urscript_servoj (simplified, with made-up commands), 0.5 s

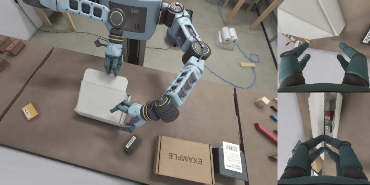R joints 121 18 -98 117 -98 85 102, 437 1 1003, 58 -3 -82, -82 5 -58, 0, tips 19 -3 130, 19 5 129, -19 6 131, -19 -6 130. L joints 88 31 -82 58 -56 70 77, 626 88 956, 9 -71 -69, 59 60 -54, 74, tips 18 45 131, 19 -45 131, -19 -46 131, -19 45 131. Torso joints 607. Base. Camera 758 163 1489, -45 -4 -89, -19 98 6
right: servoj([2.1055, 0.3148, -1.7142, 2.0426, -1.7121, 1.4881, 1.7877])
right: rq_move(255)
right: set_thumb([0.019, -0.003, 0.130])
right: set_index([0.019, 0.005, 0.129])
right: set_middle([-0.019, 0.006, 0.131])
right: set_ring([-0.019, -0.006, 0.130])
left: servoj([1.5280, 0.5458, -1.4321, 1.0147, -0.9751, 1.2168, 1.3384])
left: rq_move(85)
left: set_thumb([0.018, 0.045, 0.131])
left: set_index([0.019, -0.045, 0.131])
left: set_middle([-0.019, -0.046, 0.131])
left: set_ring([-0.019, 0.045, 0.131])
set_torso([0.607])
set_base([0.000, 0.000, 0.0000])

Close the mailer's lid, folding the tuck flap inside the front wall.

right: servoj([2.0688, 0.1348, -1.9257, 2.2596, -2.0815, 1.5446, 2.2458])
right: set_thumb([0.019, 0.001, 0.129])
right: set_index([0.019, 0.001, 0.128])
right: set_middle([-0.019, -0.002, 0.127])
right: set_ring([-0.019, 0.000, 0.127])
left: servoj([1.4630, 0.3377, -1.4541, 0.8554, -1.0105, 1.1355, 1.2597])
left: rq_move(84)
left: set_thumb([0.019, 0.045, 0.131])
left: set_index([0.019, -0.046, 0.131])
left: set_ring([-0.019, 0.046, 0.131])
set_torso([0.609])
set_base([0.000, 0.000, -0.0004])
